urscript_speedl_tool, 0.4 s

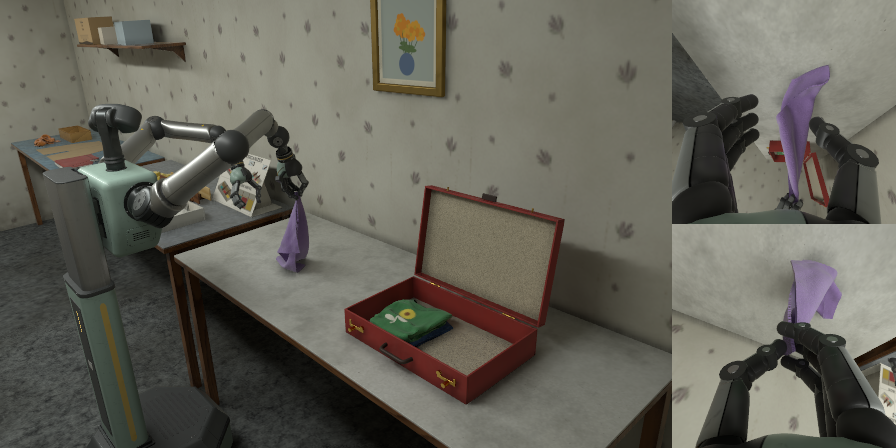R -174 616 1915, 20 95 24, -94 12 33, 1, tips 0 -6 143, 23 2 145, 0 13 149, -23 2 145. L -399 716 2144, 28 88 -39, 82 -1 57, 59, tips 0 39 145, 23 -37 147, 0 -38 147, -23 -37 147. Base. Camera 949, -2 36 93, 100 6 0

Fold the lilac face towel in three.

speedl(in_tool([0.092, -0.081, 0.091, -0.07, 0.09, 0.34]), a=5) # right
rq_move(255) # right
set_thumb([0.000, 0.000, 0.000]) # right
set_index([0.000, 0.000, 0.000]) # right
set_middle([0.000, 0.000, 0.000]) # right
set_ring([0.000, 0.000, 0.000]) # right
speedl(in_tool([-0.033, -0.005, 0.018, 0.05, 0.21, 0.10]), a=5) # left
rq_move(135) # left
set_thumb([0.000, 0.000, 0.000]) # left
set_index([0.000, 0.000, 0.000]) # left
set_middle([0.000, 0.000, 0.000]) # left
set_ring([0.000, 0.000, 0.000]) # left
set_base([0.000, 0.000, 0.000])
